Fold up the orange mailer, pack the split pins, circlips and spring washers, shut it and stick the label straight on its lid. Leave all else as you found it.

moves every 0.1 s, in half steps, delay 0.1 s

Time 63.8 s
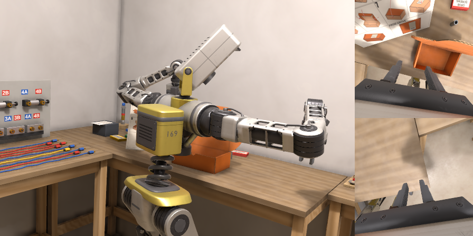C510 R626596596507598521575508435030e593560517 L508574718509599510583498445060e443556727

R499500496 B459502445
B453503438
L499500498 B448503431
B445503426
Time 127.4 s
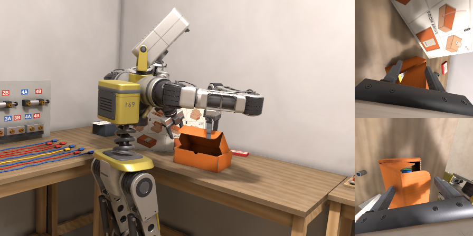C510 R547596686500600500465500406102e576547620 L506605724524590536583462540060e468523766

L500522523467574523500
L507524515467574513500
R500504503500500500478 L509530508468568507500
R498514527505500496500 L513548500480544503500
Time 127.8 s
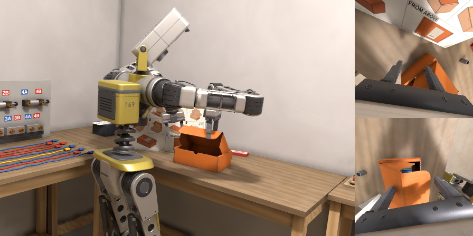C510 R547596686500600500465500406102e576547620 L507610728519598502598481498060e450527776

R497526548509500495476 L515560496493518501500
R507532551511500494500 L511544494
R514534537511500494500
R508536514523500487500
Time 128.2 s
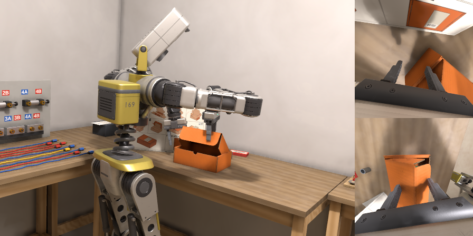C510 R548601695504600506465507407068e576550626 L509619728519598493597480486059e452532776

R502540496535500480500
R495544486540500476500
R495542484534500479529
R499530470505500496500
